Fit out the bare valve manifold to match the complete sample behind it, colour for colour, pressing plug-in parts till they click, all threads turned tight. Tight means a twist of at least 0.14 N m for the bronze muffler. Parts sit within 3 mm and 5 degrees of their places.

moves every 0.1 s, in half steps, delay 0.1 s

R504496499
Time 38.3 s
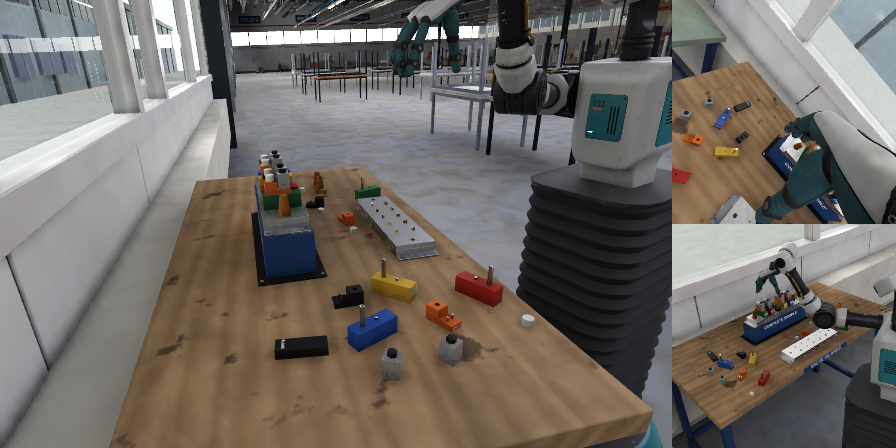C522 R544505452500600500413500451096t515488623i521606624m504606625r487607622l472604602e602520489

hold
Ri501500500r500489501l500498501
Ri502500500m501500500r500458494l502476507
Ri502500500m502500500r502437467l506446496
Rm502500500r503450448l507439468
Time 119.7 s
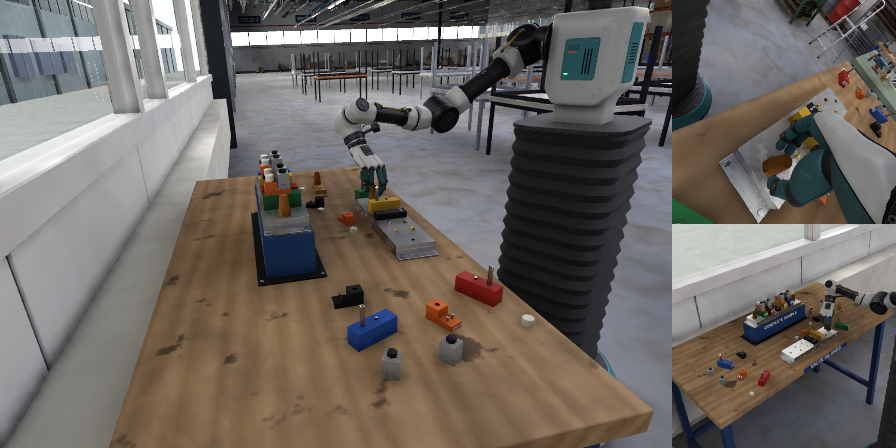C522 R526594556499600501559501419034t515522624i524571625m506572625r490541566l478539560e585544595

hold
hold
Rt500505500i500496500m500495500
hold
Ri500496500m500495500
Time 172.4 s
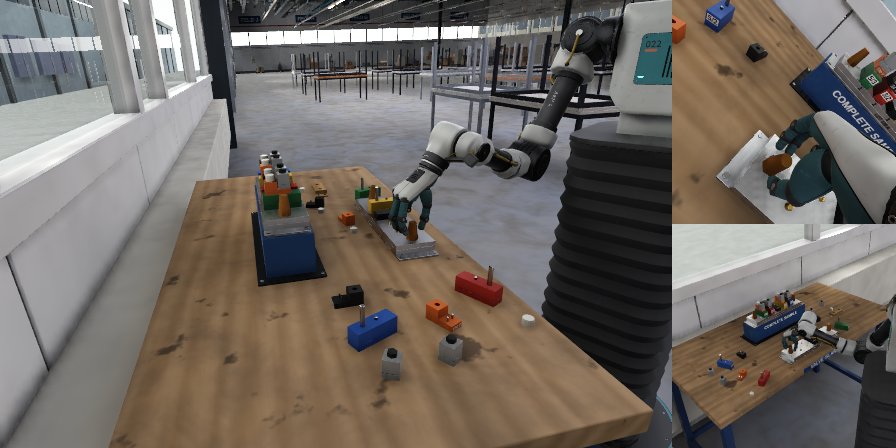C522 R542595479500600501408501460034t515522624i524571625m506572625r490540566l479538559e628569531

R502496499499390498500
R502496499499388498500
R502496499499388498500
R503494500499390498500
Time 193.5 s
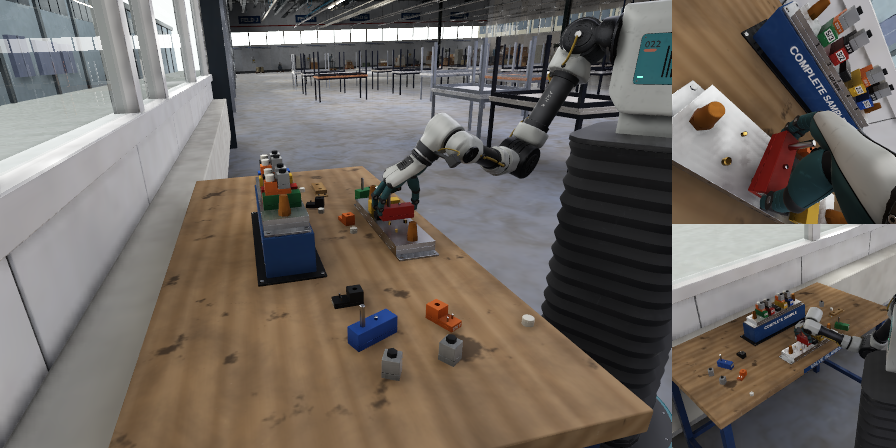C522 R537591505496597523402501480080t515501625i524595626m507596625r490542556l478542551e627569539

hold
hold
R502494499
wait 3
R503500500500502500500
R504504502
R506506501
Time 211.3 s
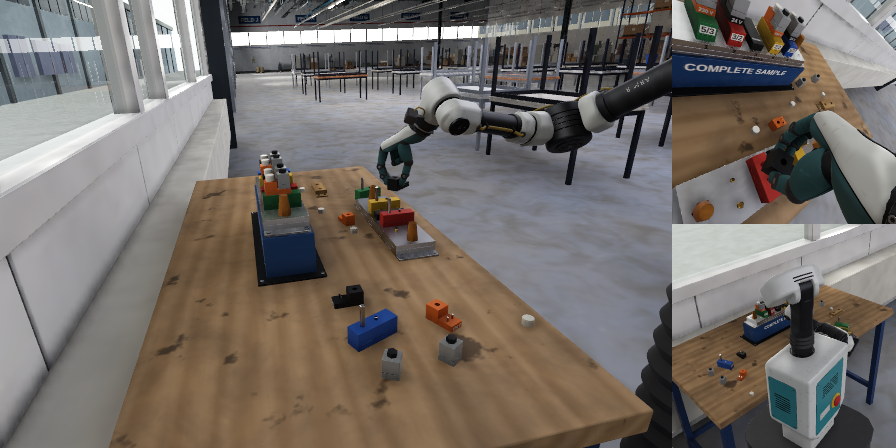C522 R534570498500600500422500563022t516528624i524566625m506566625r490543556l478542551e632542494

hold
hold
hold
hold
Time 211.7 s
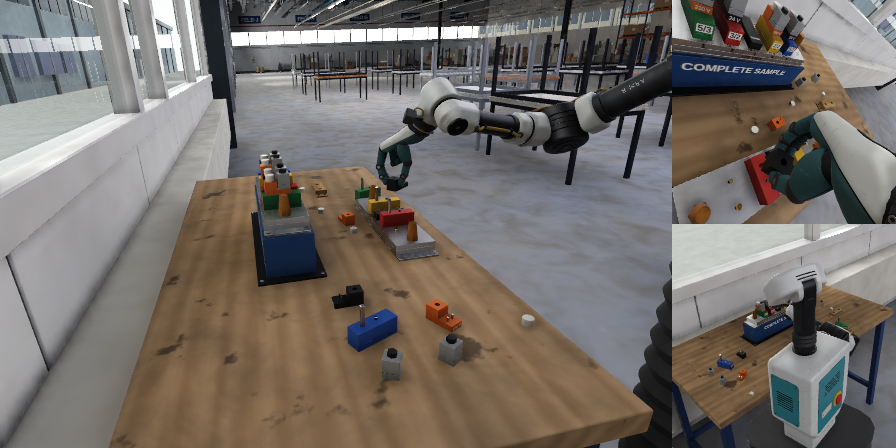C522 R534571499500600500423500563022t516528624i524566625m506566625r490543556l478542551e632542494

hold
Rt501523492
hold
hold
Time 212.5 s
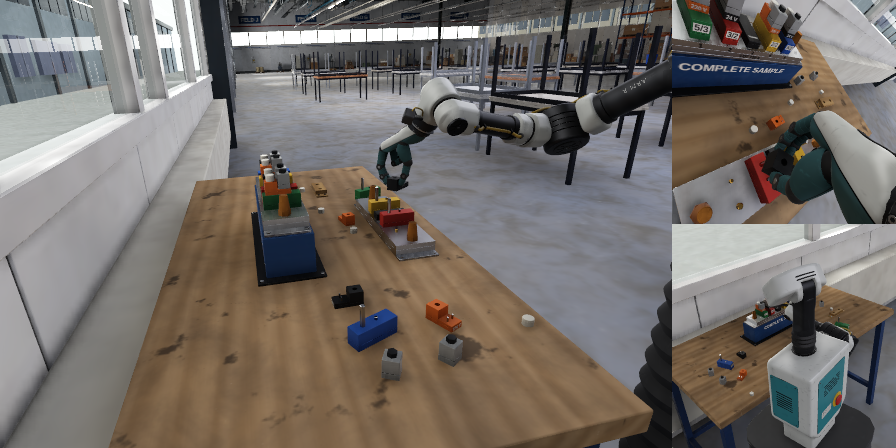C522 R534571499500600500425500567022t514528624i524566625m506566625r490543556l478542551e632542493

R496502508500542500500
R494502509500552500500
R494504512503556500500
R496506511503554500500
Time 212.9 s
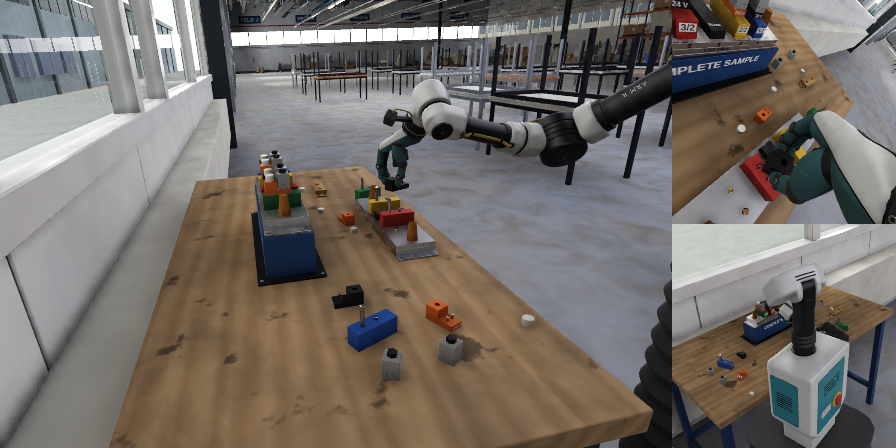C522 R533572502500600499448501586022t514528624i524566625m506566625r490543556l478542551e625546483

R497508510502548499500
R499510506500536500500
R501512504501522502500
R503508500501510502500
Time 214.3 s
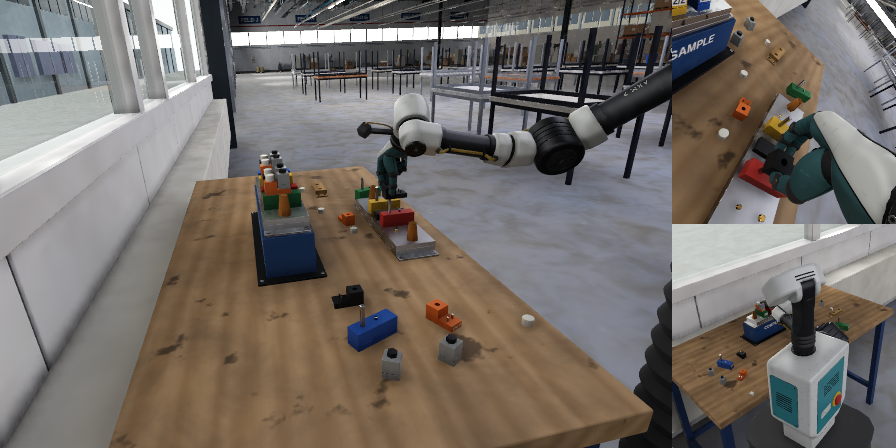C522 R531578504501600502480499598022t514528624i524566625m506566625r490543556l478542551e615546469

R503518498
R503522498
R503524498
R503524500
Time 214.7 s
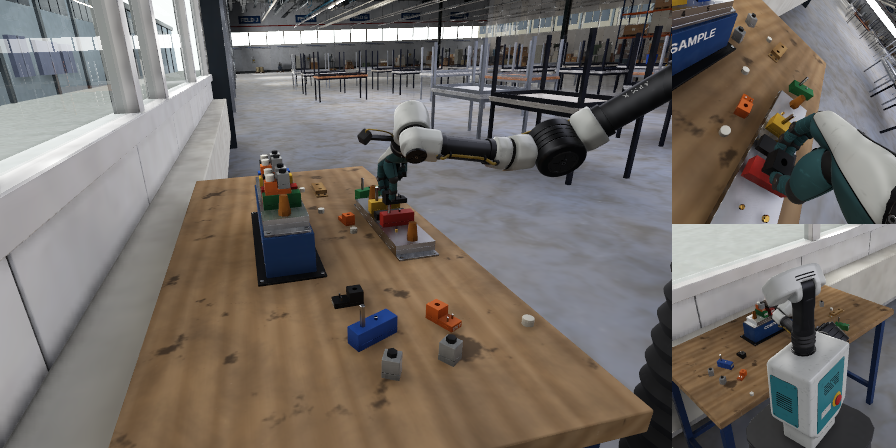C522 R531582504501600502480499598022t514528624i524566625m506566625r490543556l478542551e616548468

R503520500t503522493
R504516499
R503512498
R503510498
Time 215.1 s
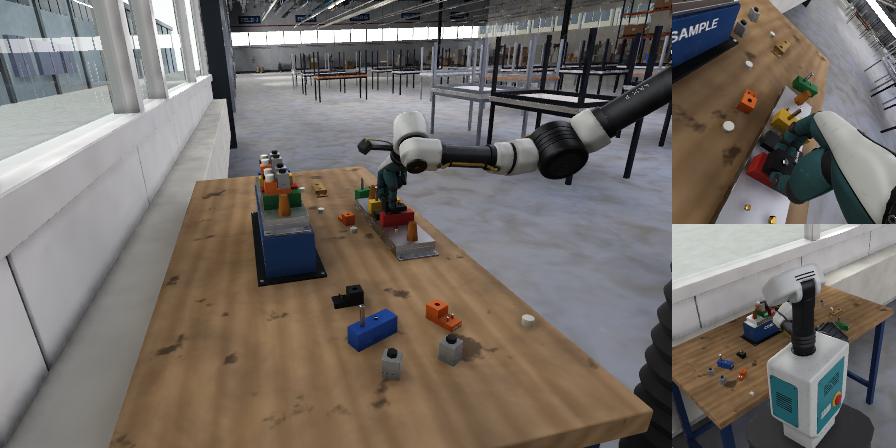C522 R531587504501600502480499598022t515528624i524566625m506566625r490543556l478542551e616549467

R502502499
hold
R502498499
hold
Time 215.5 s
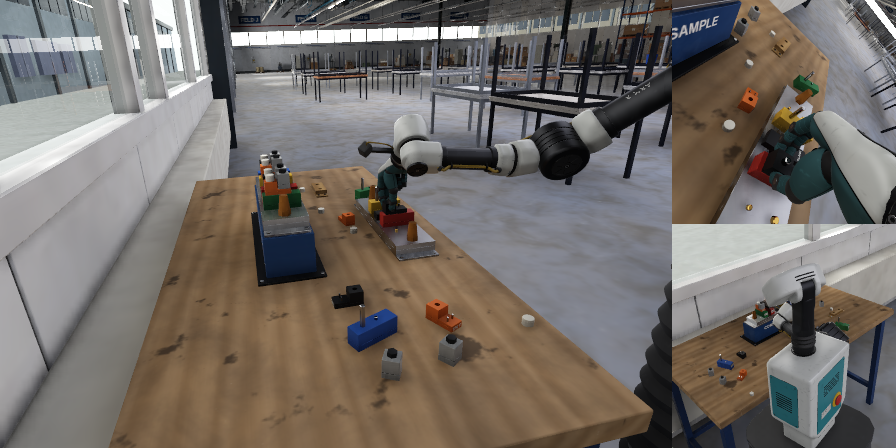C522 R531588504501600502480499598022t515528624i524565625m506566624r490543556l478542551e616549467

hold
Rt501512497i499494498m500495498
Rt501500500i500500501m500499500
R503496498t500498500i500502500m500502500
R503492498t500496500i500504500m500504500
R503478498t500489500i500511500m500511500r500499502l500499501
R501458494500498500500t500478500i500523500m500523500r500500504l501497503
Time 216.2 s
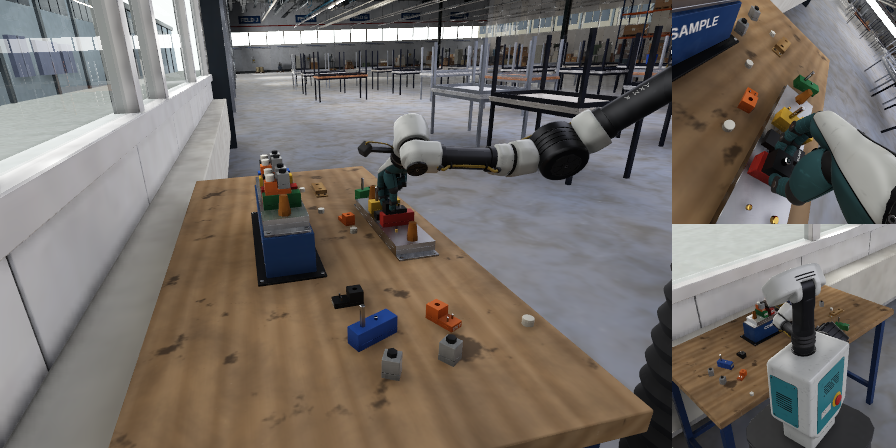C522 R531588504501600502480499598030t514524624i524569625m506569625r490543556l478542551e617549467

R497440472502486499500t501470500i500531500m500531500r500499503l500499504
R492436446502472496500t501474499i500526499m500526500r500498506l500499503
R487448415501458494500t501483499i500514499m500515500l501500506
R483464396501448494500t500493499r500500503
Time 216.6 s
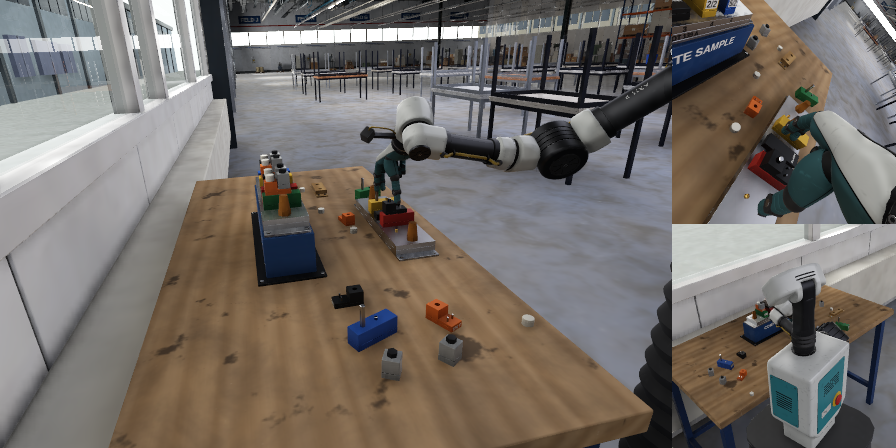C522 R530577497503600503468498595095t515493624i524603625m507602625r490541562l478540555e616548467

R480480385502442493500i500501500r500500502
R479486384504440495500r500500502l500500501
R480490385504440495500
R482494384504440495500
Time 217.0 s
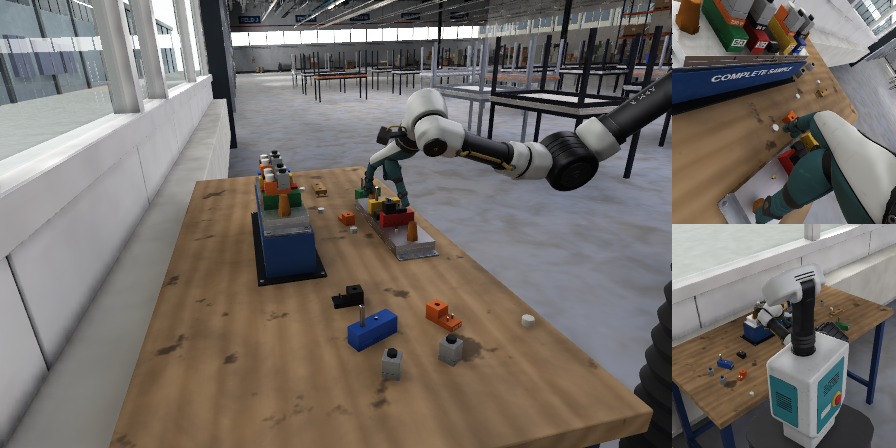C522 R526574475505600506434499575096t515489623i524605625m507605625r490540565l479539559e616552458

R482498384505440496500r500500501
R481500383505440496500
R480504385505440496500
R480506385506440498500
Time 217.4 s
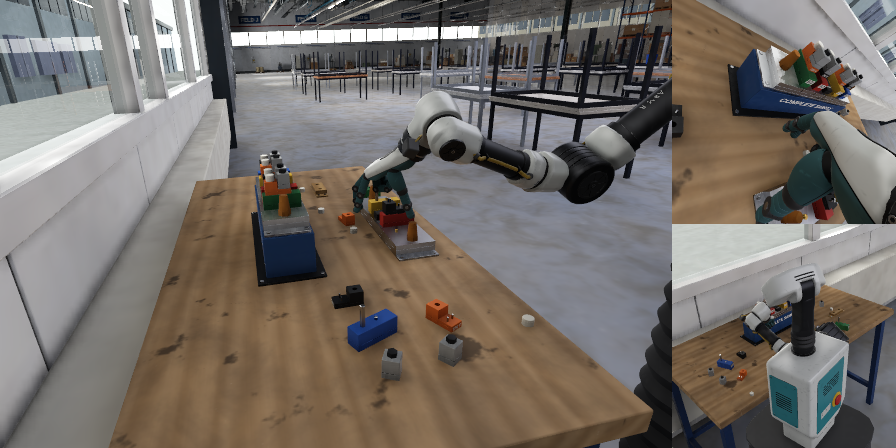C522 R521574452505599512409499542096t515489623i524605625m507605625r490540566l479539559e616555446

R483508386504440499500
R483508386504440499500
R484510387506442501500
R484512387506442501500
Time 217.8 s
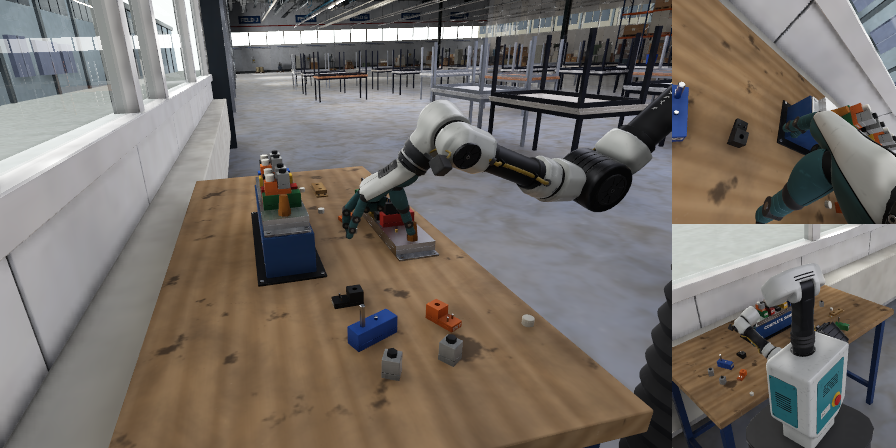C522 R518576433501599517400500506096t515489623i524605625m507605625r490540566l479539559e616555433

R484518387506442501500
R483518389507442502500
R486522396505446504500
R488524409504452502500
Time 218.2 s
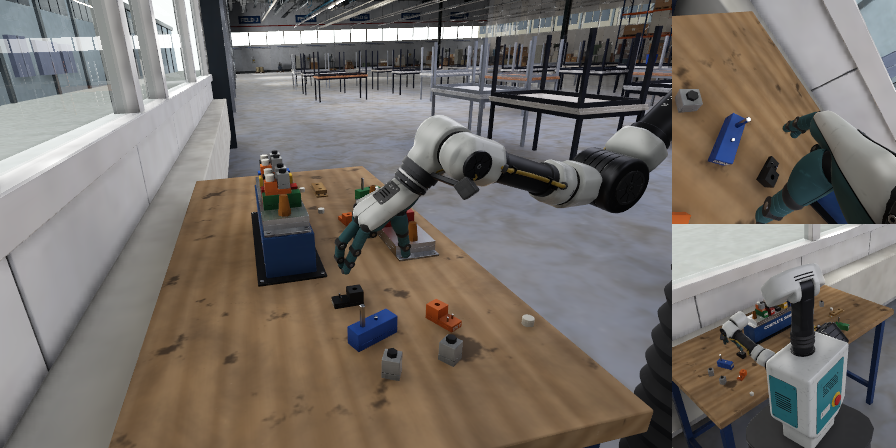C522 R513580408492598520407500462096t515489623i524605624m507605625r490540566l479539559e615552422

R493526436502464503500
R497524462501480502500
R500516483
R501504494500498500500
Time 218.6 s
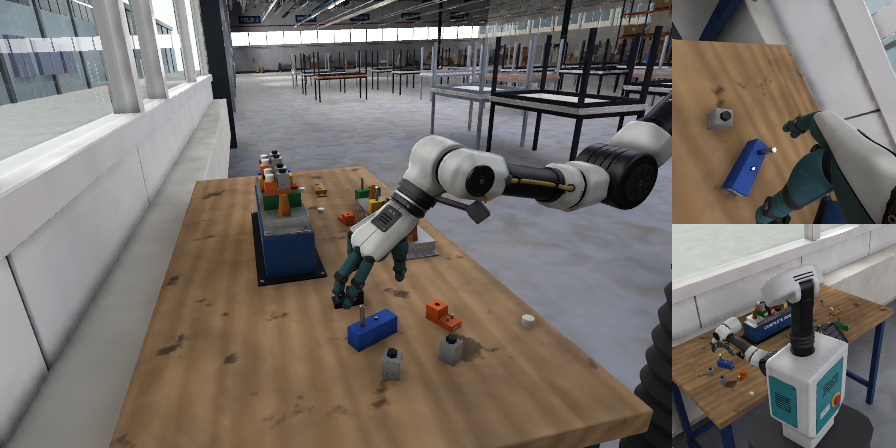C522 R511586396487597520418500443096t515489623i524605625m507605625r490540566l479539559e613548417

hold
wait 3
R503496500
R504494502
hold
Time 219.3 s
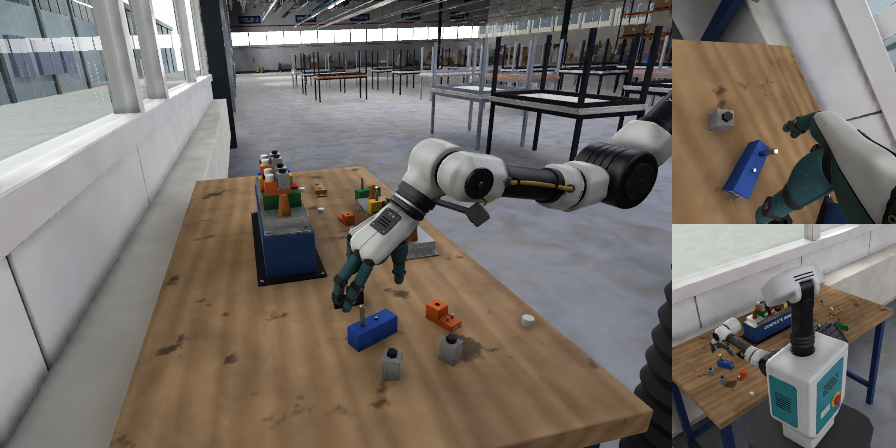C522 R511586396487597520418500443096t515489623i524605624m507605625r490540566l479539559e613548416

hold
hold
R503510498
R503526498500498503500
R503542498
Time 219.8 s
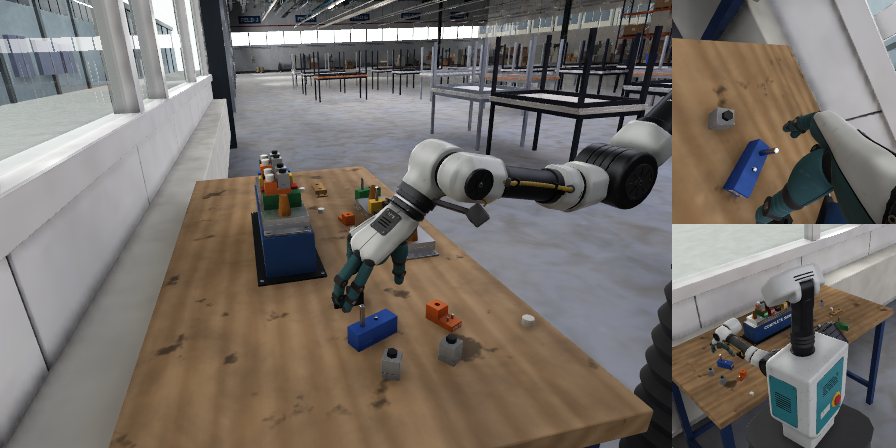C522 R511588396487597520418500443096t515489623i524605624m507605625r490540566l479539559e613548417

R504550499
R502552499
R503550498
R503538498
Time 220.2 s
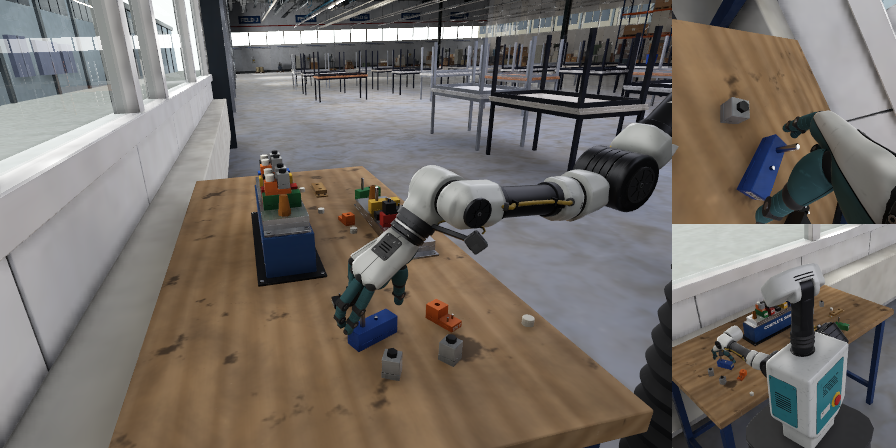C522 R511598396486597520418500442096t515489623i524605624m507605625r490540566l479539559e614550417

R504524499
R503512500
hold
hold
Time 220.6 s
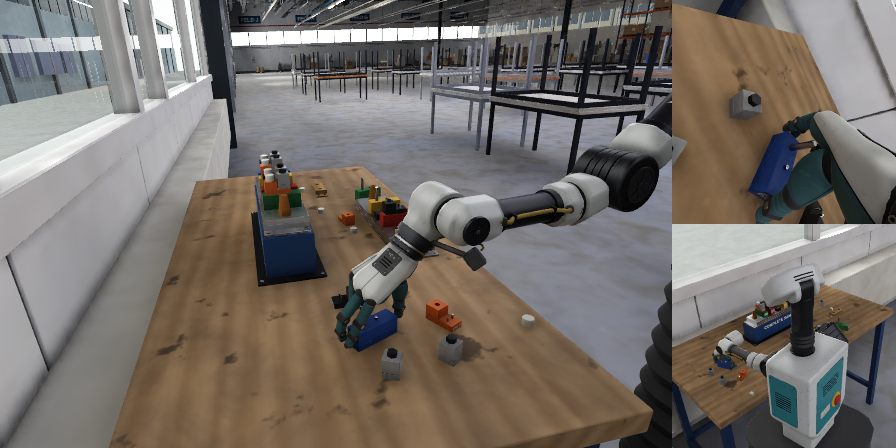C522 R511604396486597520418500442096t515489623i524605624m507605625r490540566l479539559e614550417

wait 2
Rt500509501i500493501m500494500
Rt500514501i500486501m500488500
Rt500509501m500488500
Rt500502500i500502500m500495500
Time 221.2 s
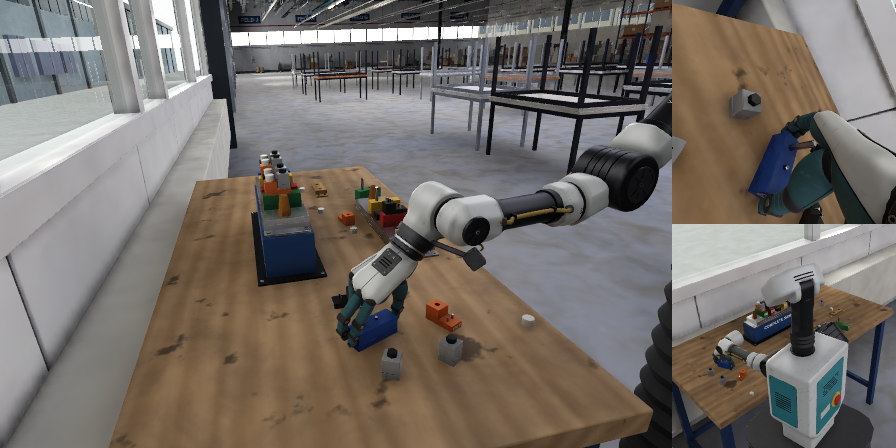C522 R511604396486597520418499442084t515498624i524596625m507597625r490540566l479539559e614549417

Rt500510501i499497501m500498500
Rt501531500i499487501m500489500r500500497l500500498
Rt502547495i499476500m499479498
Rt503551492i499475500m499476497r500500497l501500497
R502492499t503551491i498475500m499475497r500500497
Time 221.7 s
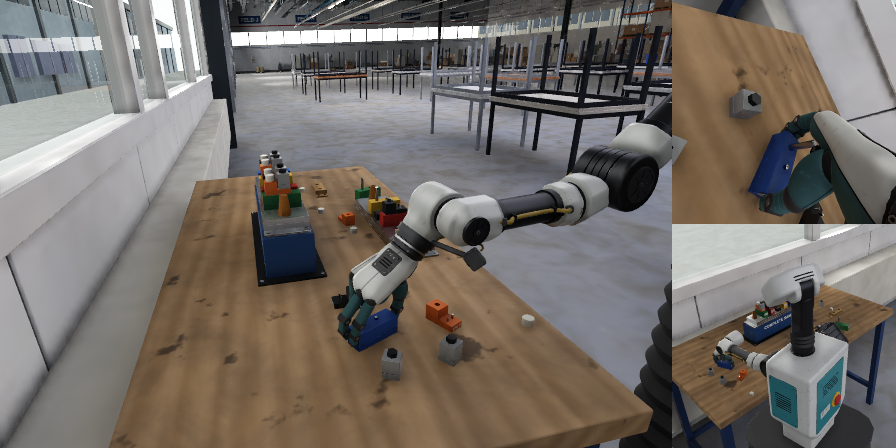C522 R511604396486597520418500442080t515500625i524595626m507595625r490540564l478539557e614549417

R504476502r500500497l501501498
R506458511r500500497l500500498
R514440532500504500500t503550491r500500497l500500498
R522430553500506500500
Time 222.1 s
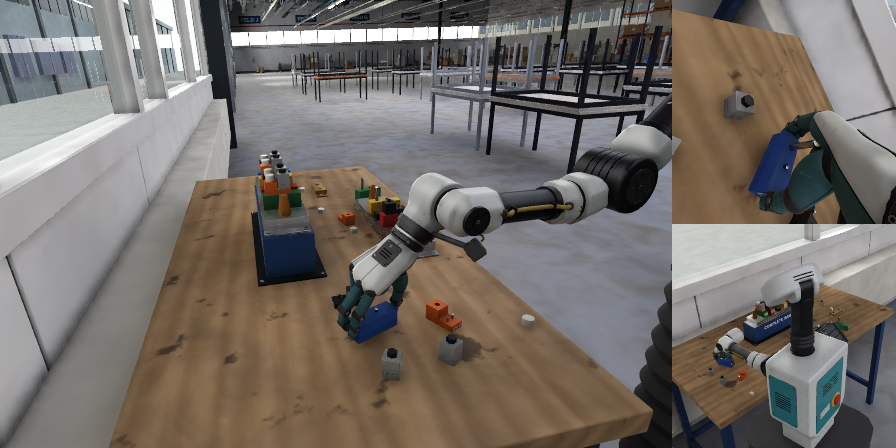C522 R511599398486597520418499442079t515501625i523595626m506595625r490540560l479540555e615550418

R526428565500506500500t503548492i499475500m500476497r500501497l500501498
R524434569500506500500
R522450556502506499500
R515464541t502547492i499476500r500501499l500501498
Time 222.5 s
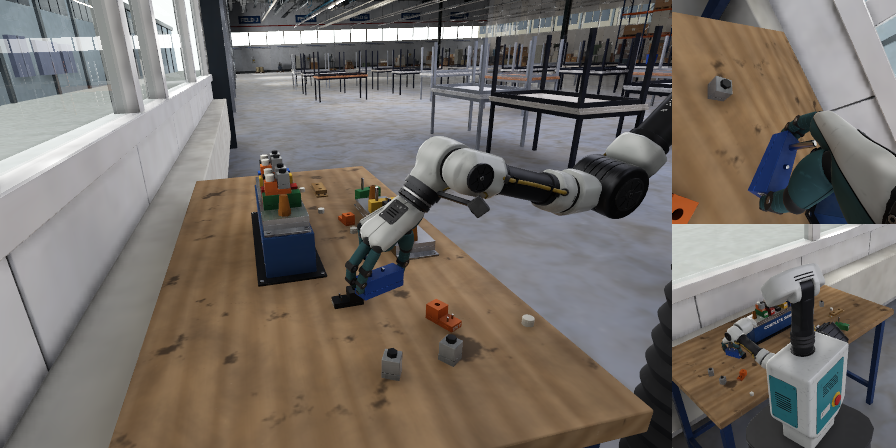C522 R516586411486597520416499446079t515501625i524595626m507595625r490541557l478541552e618556426

R510480520
R505490506
Rt503546493i498477500m499477497r499501499
Rt503545494m499478497
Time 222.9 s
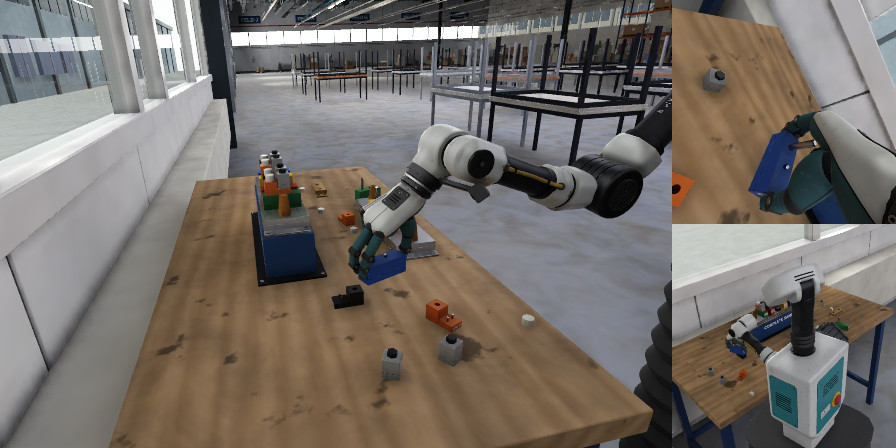C522 R517584415487597521415500447079t515500624i524595626m507595625r490542557l478541551e618557429

Rt502544494i499478500
Rt502543495m499479498r500501500 B500498499
Rt502542495 B501490495
B502479490
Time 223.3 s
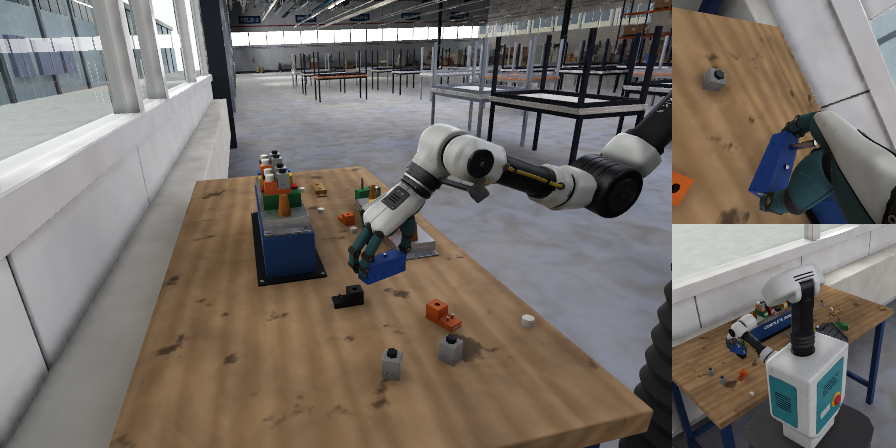C522 R517583415487597521415500447080t515500624i524595625m507595625r490543556l478542551e618557430

B504468485
Rt502541496i499479501m499480498 B505459481
B505452478
B505447476
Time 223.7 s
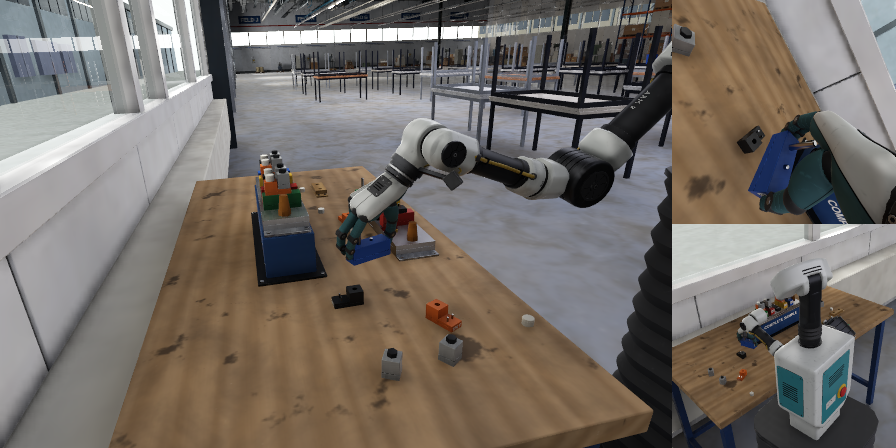C522 R511584437488597522413500451080t515500624i524595625m506595625r490543556l478542551e614557444

R504494499498500501500t502543495m499479498 B505446475
Rt503544494i498478500m499478497 B505447475
B504450476
B504457479
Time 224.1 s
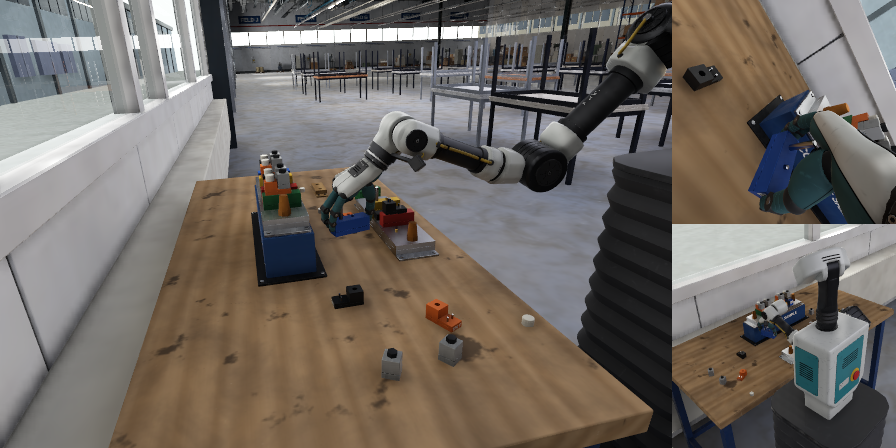C522 R504584471489597522409499458080t515500624i523595625m506595625r490543556l478542551e608557470

B504465483
Rt502543495m500480498 B503474488
B501485493
Rt502541495i500479501
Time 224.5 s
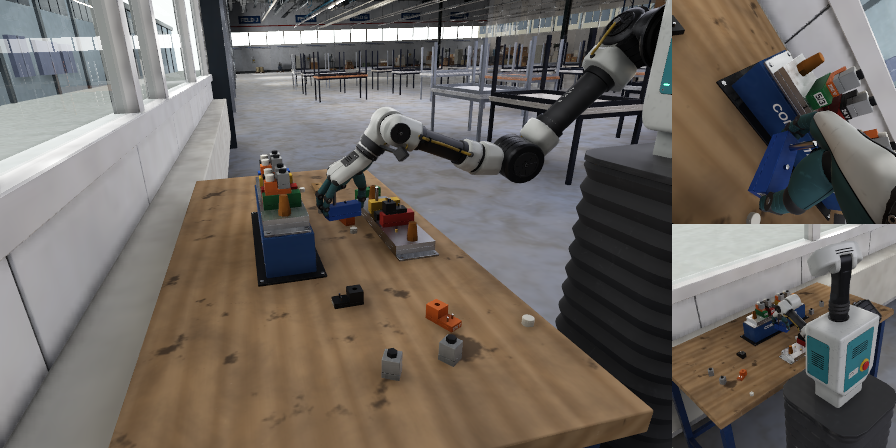C522 R501584492490597522408499462080t515500624i523595625m506595625r490543556l478542551e604557488

hold
hold
hold
hold
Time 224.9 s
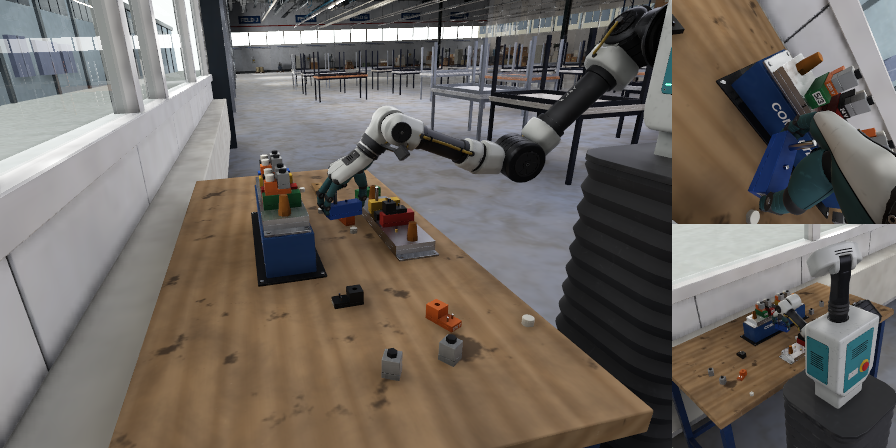C522 R502583491490597523407499462080t515500624i524595626m507595625r490543556l478542551e604557489

hold
hold
hold
hold
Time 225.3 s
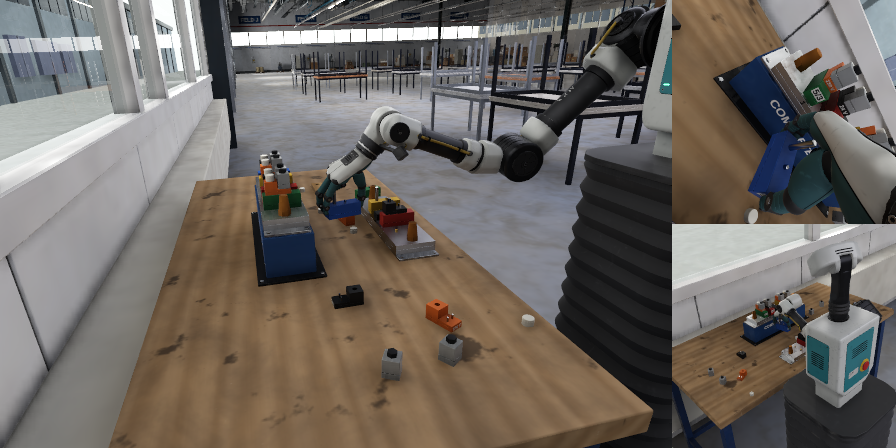C522 R501584492490597522407499462080t515500624i524595626m507595625r490543556l478542551e604557490

R511486512500502500500
R518478531
R530468555500506500500
R540462568500508500500
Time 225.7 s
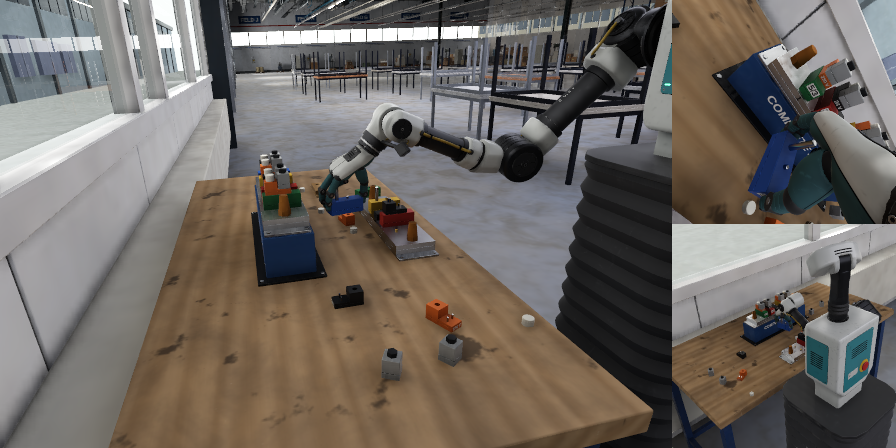C522 R504582496491597522407500463080t515500624i524595626m507595625r490543556l478542551e605558492

R548460582500508500500
R551460586500508500500
R553466592500510500500
R554472594500510500500
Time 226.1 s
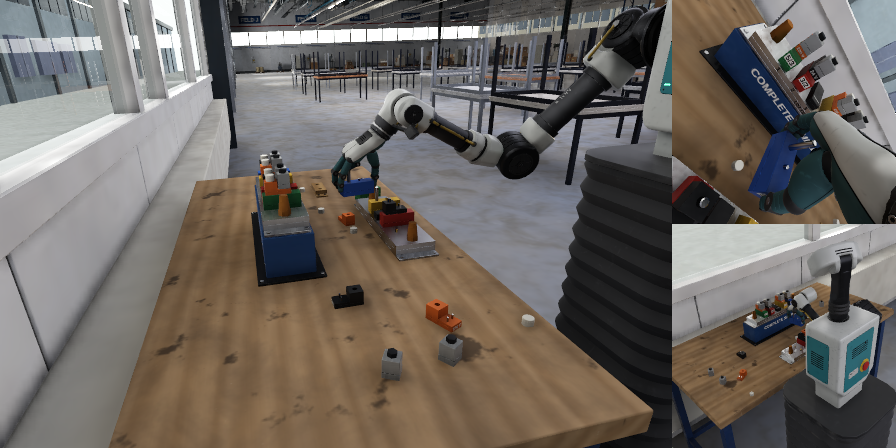C522 R513575512492597523405499469080t515500624i524595626m507595625r490543556l478542551e611560507

R556484596500510500500
R553496595500510500500
R551520589500508500500
R545542578500508500500
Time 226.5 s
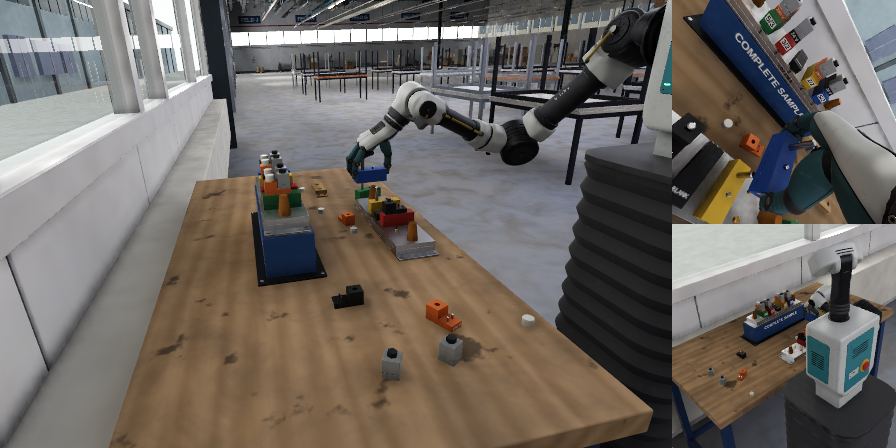C522 R523573532493597524403499475080t515500624i524595626m507595625r490543556l478542551e622557530

R536564558
R522570533500504500500
R511564514
R505546504
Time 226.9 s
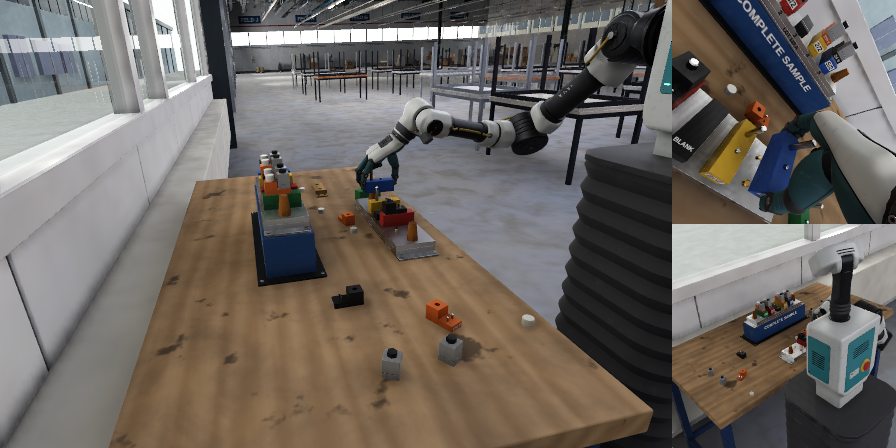C522 R529586543494597523402499479080t515500624i524595626m507595625r490543556l478542551e633553542

R502522499502500499500
hold
hold
hold
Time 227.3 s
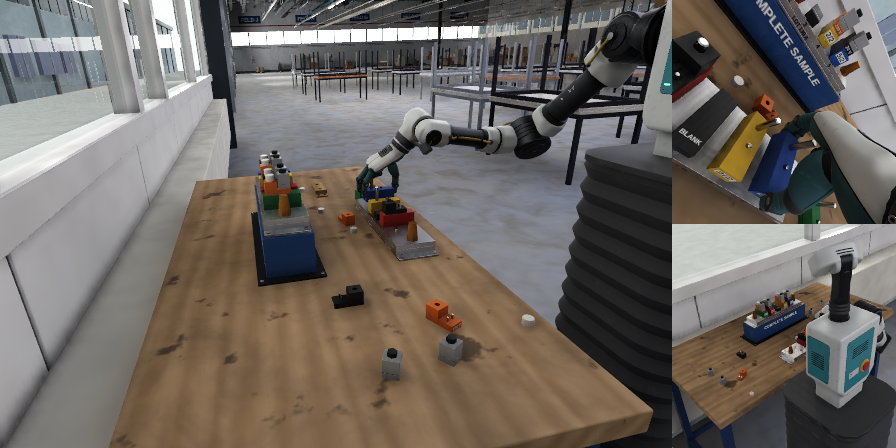C522 R529591543495597524402500479080t515500624i524595626m507595625r490543556l478542551e634555540

R502500499500502500500
R500506500497504500500
R500508500
R502506499
R502506496
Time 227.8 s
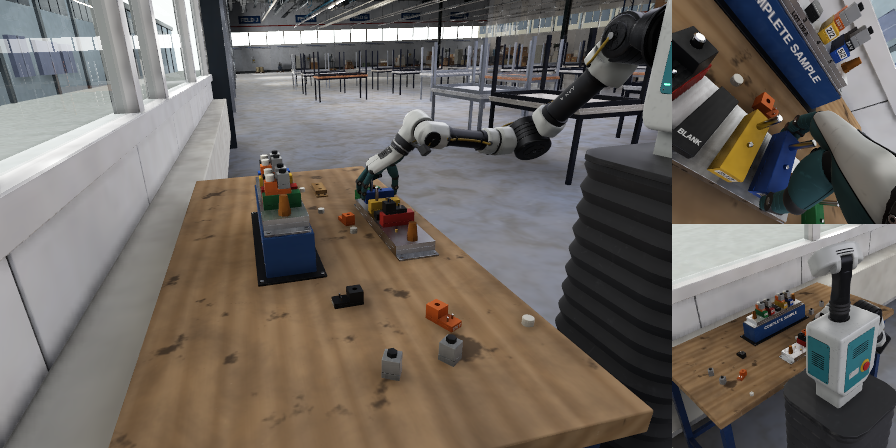C522 R529593543495597523402500481080t515500624i524595626m507595625r490543556l478542551e634556540

R502508496
R500508497
R502510499
hold
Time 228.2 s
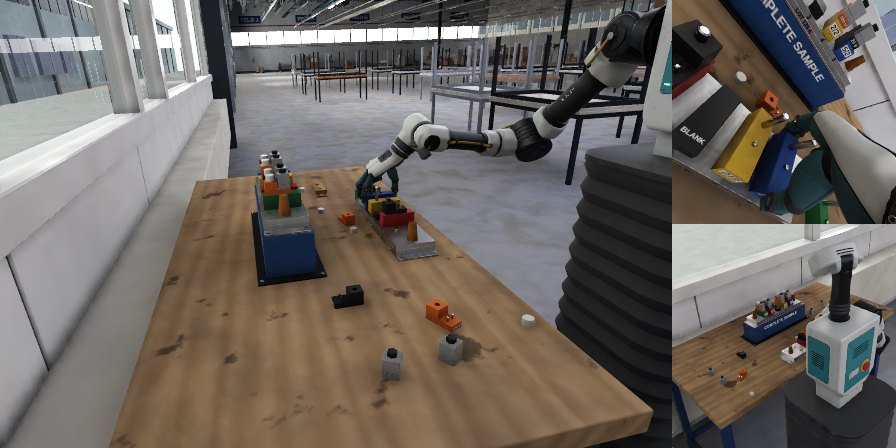C522 R529595543495597523402500481080t515500624i524595626m507595625r490543556l478542551e634557538

hold
R503506498
R503512498
R503518498
R502524499
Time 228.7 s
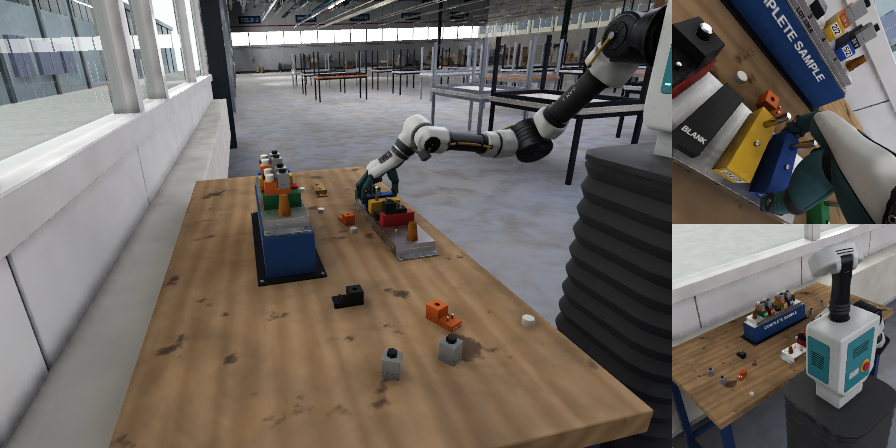C522 R529596543494597523402499481080t514500624i524595626m506595625r490543556l478542551e634557538

R502530499
R503536500t504540496i499481500m500481498
R503536500t504539497m500483499
R503534500499500496500t504537498i499483501
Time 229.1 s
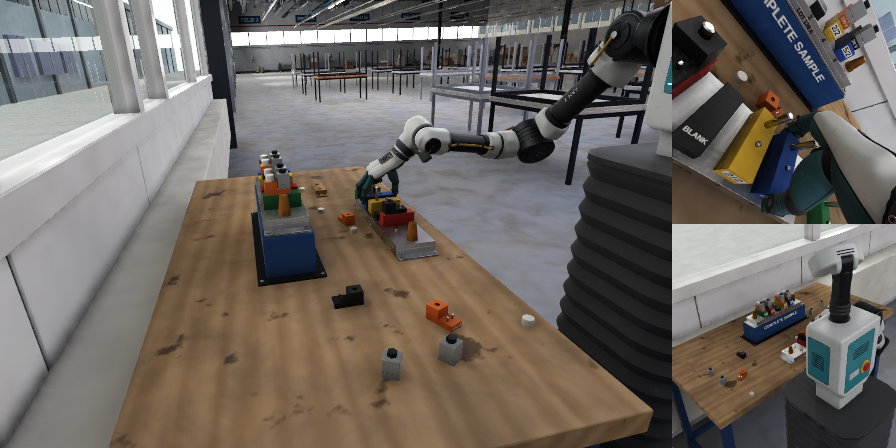C522 R529596543493597524402498481080t513499624i524594626m506594625r490543556l478542551e634558537

R503524500t504535498i499484501m500485499
R503514500t504534498i500485501
R503506500
R503498500
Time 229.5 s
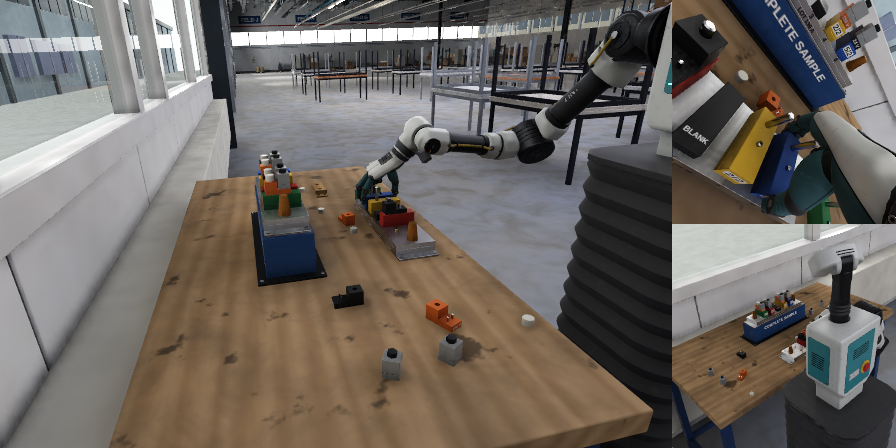C522 R529597543494597524402499480080t512499624i523594625m506594625r490543556l478542551e634558537

R504498499t503533499i499485501
Rt502531499m499486500
hold
Rt502534498i499484501m500484499
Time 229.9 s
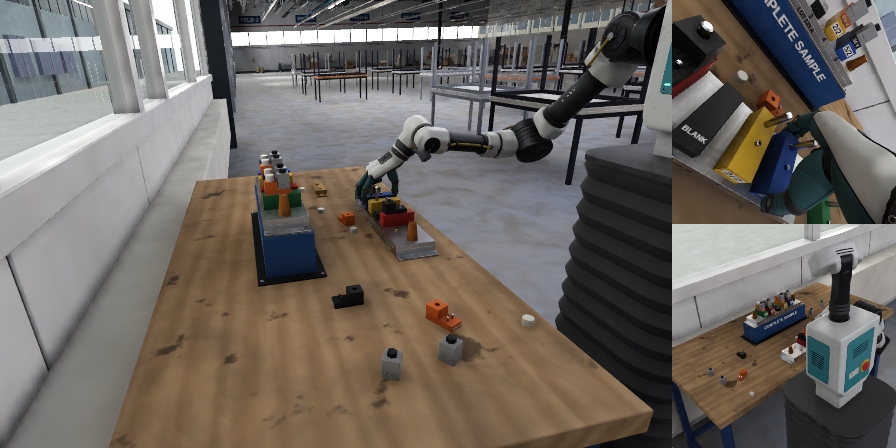C522 R529596543494597523402499480080t513500624i524595625m506595625r490543556l478542551e635557538

Rt502535498i499483501m500483499
Rt501518501i499491501m500491500
R502498499t500499500i500499500m499500500
R502498499500500500500t500498500i500502500m500502500
R502496499t500496500i500504500m500504500
R502486499t501491499i500506500m500510500r500499502l500499501
R500468497t501491499i500507499m500510500r500500504l501498505
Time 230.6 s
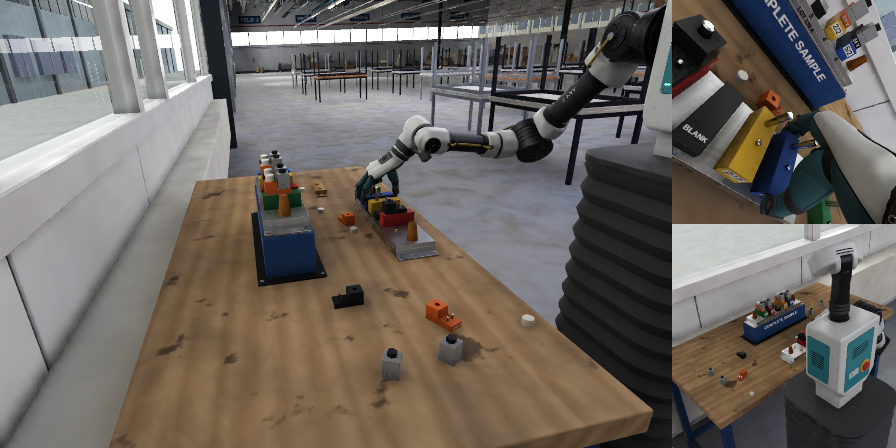C522 R529597543494597523402499480086t513497624i524598625m506598625r490543556l478542551e635557538

R499450508500498500500t501494499i500506499m500505500r500499504l500499504
R497438527500492500500t501499500i500502500l501498504
R496440555500486500500r500497504l500499504
R492452580500480500500m500499500r500498504l501500504
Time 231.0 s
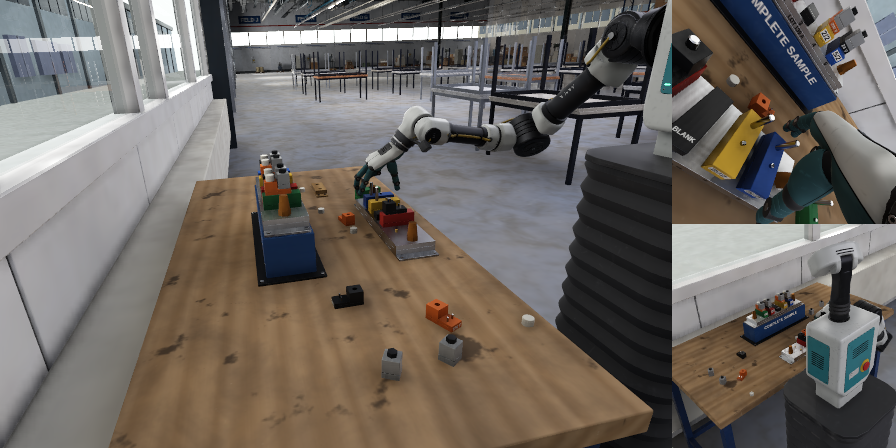C522 R529589545494597523402499478096t514488623i524606624m506606625r490542560l478540555e634553543

R491466596500478500500r500499505
R491474599500476500500r500500502
R491484596500476500500r500500502l500500501
R491492589500478500500
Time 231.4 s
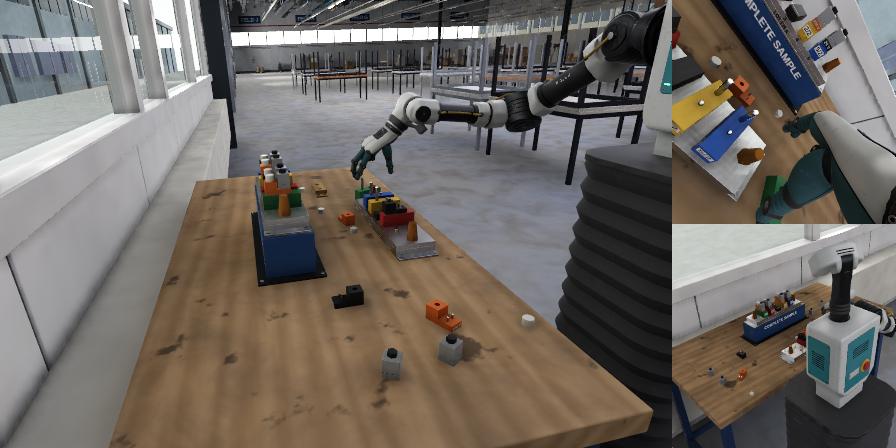C522 R527582563491597522407500464096t515489623i524605625m506606625r490540565l479539559e633538555

R493502575500480500500
R495510564502484499500
R498518544503488500500
R499522526501492502500
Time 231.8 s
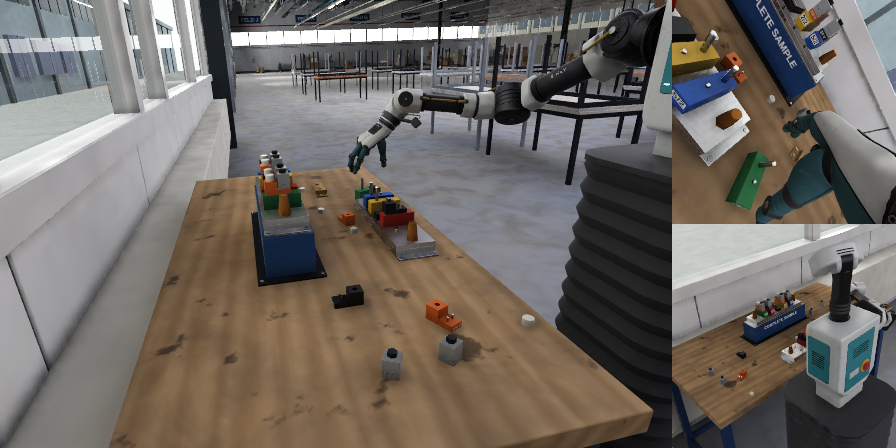C522 R525582580488597520412500452096t515489623i524605625m506606625r490540566l479539560e625534554

R502518509
R503508500
R504498499502500499500
hold
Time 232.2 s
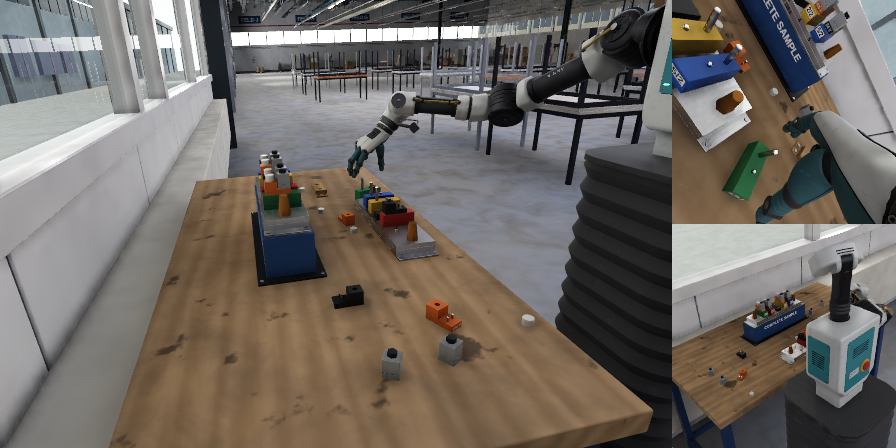C522 R524586583487597520414499449096t515489623i524605625m506606625r490540566l479539560e621534551

R503496498
R503498498
R503510498
R503522498
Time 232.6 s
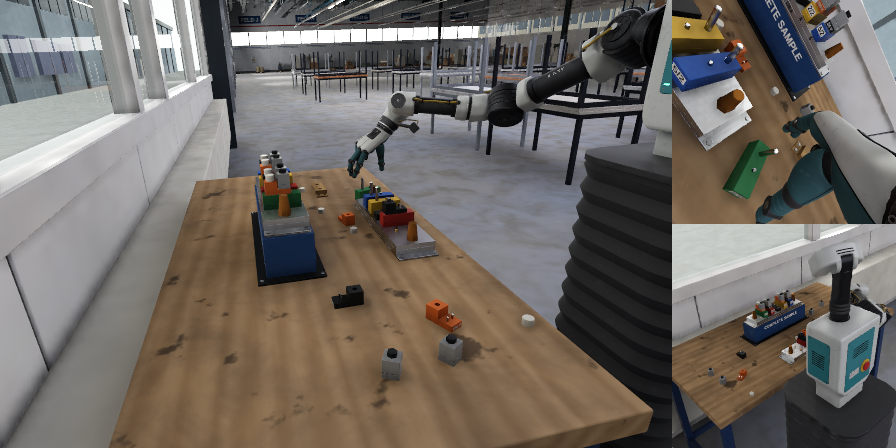C522 R524587584488597520414500448096t515489623i524605625m506606625r490540566l479539560e621534551

R503540498
R503548498503500500500
R503552498
R503548498
